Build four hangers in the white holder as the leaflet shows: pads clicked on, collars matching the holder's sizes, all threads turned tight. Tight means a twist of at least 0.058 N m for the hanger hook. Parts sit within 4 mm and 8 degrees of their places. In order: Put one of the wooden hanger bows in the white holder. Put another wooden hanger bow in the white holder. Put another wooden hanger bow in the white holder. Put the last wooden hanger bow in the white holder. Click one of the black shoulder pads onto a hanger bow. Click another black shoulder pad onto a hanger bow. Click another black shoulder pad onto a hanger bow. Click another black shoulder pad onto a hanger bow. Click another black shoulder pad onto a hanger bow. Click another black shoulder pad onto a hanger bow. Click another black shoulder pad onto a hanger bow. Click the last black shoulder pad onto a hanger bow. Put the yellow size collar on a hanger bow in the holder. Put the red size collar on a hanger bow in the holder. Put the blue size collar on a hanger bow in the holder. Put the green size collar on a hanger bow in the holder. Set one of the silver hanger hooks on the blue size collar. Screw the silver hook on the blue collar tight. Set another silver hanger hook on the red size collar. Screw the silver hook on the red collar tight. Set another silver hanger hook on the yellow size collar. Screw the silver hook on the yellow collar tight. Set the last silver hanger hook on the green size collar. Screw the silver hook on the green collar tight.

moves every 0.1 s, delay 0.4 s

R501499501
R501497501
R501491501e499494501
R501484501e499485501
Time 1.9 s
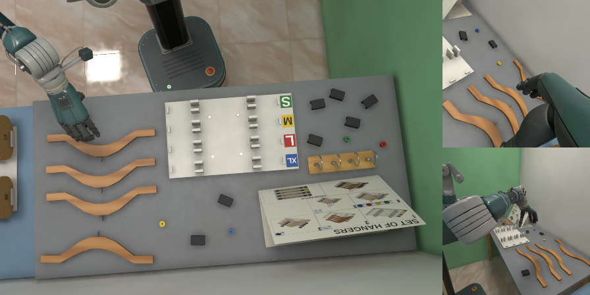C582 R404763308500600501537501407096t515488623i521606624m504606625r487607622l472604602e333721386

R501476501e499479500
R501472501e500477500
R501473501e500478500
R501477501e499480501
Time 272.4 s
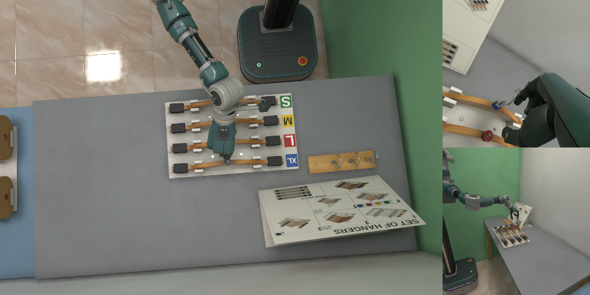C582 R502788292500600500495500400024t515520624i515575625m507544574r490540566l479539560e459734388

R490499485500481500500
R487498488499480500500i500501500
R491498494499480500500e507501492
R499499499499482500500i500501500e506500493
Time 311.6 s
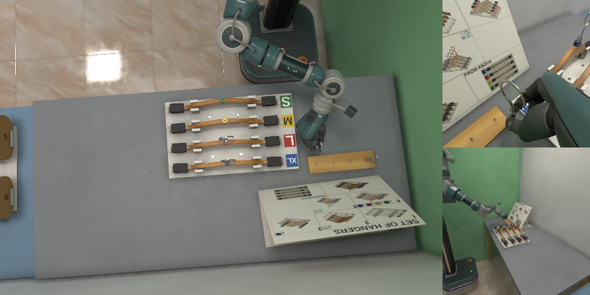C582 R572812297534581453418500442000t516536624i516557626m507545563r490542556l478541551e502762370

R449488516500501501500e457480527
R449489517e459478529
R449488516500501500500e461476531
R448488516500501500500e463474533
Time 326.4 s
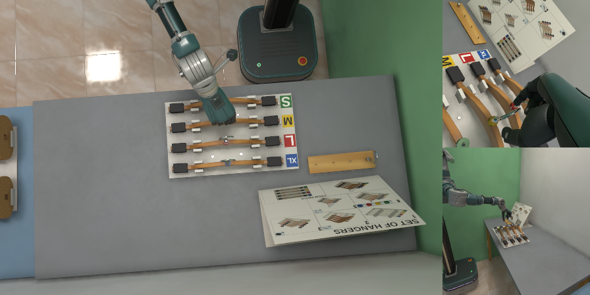C582 R499789317500600501558500419024t515520625i515574625m506543574r490540566l479539559e447724407

R501499502
hold
R501499502
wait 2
R501500502t500507500i500494500
R501501503t499511500i500489500
R502502501t500512498i501489498m500500499r500500499
R503502499t500501500i500498500m499500500r499500500
R504502497t500502500i500498500
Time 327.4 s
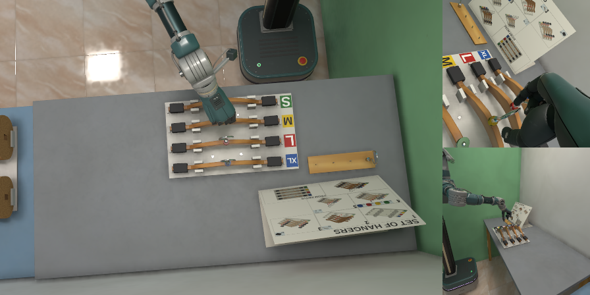C582 R499788317500600501558500419024t515520625i515574625m506543574r490540566l479539559e447723408

R503502498500502500500t501514496i502486496m500500499r500500499l500500499
R502501499499510500500t500501500i500499500m501500500r500500501l500500501
R501500501499520501500t501507498i501493498r501500500l501500500
R502499502500525500500t501508498i501493498m500500497r500500497l501500497
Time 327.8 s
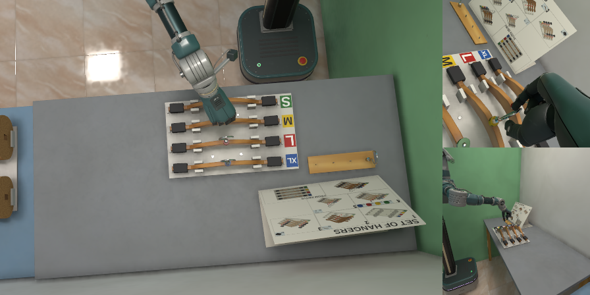C582 R499789317500600501558500419010t515529624i515565625m506543574r490540565l479539559e447724407

R502499502500525500500t501504499i500496499r500500497l501500497
R501499501500525500500t501500500i500501500r500500497
R501499500500526500500t501496501i499505502m500500497r500500497l500500498
R501499500500526500500m500500497
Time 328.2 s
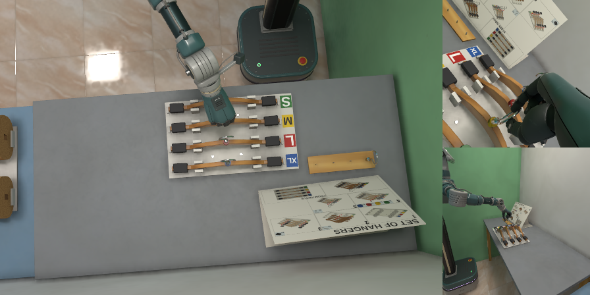C582 R499790316500600500542500409000t515535623i516558624m507543574r490540566l479539559e447724407

R501499501500526500500t501498501r500501498l500501498
R501499501500526500500
R501499501500526500500i499501500l500501500
R501500501500526500500t501499500i499502500m500500501r499500501l500500501
